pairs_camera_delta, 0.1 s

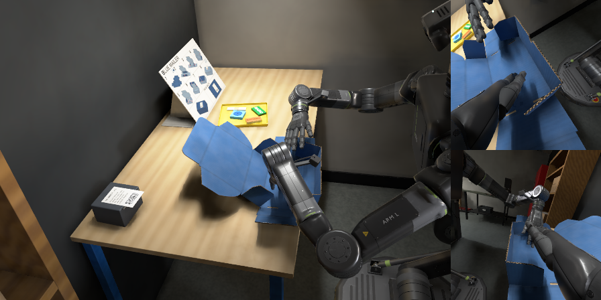R 299 -6 1325, 30 95 0, -53 17 -83, 27, tips 56 104 74, 26 138 103, 4 154 101, -18 145 98, -40 120 89. L 204 175 1164, 15 95 26, -17 28 -94, 30, tips 55 -104 74, 27 -144 96, 5 -154 102, -18 -145 97, -40 -123 85. Base. Camera 1649, -9 -82 -57

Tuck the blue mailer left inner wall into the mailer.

R: position x=-51 y=-5 z=+13 rotation rx=+0.0 ry=+0.1 rz=-0.1 grip=+1 thumb thumb_x=+1 thumb_y=+0 thumb_z=+0 index index_x=+0 index_y=+5 index_z=-6 middle middle_x=+1 middle_y=+0 middle_z=+0 ring ring_x=+0 ring_y=+0 ring_z=+0 little little_x=+0 little_y=+3 little_z=-4 | L: position x=+1 y=+9 z=+0 rotation rx=-3.4 ry=+0.6 rz=-0.1 grip=-15 thumb thumb_x=+0 thumb_y=+0 thumb_z=+0 index index_x=+0 index_y=+1 index_z=+0 middle middle_x=+0 middle_y=+13 middle_z=+13 ring ring_x=+0 ring_y=+0 ring_z=+0 little little_x=+0 little_y=+0 little_z=+0 | base forward=+0 left=+0 turn_left=+0.0
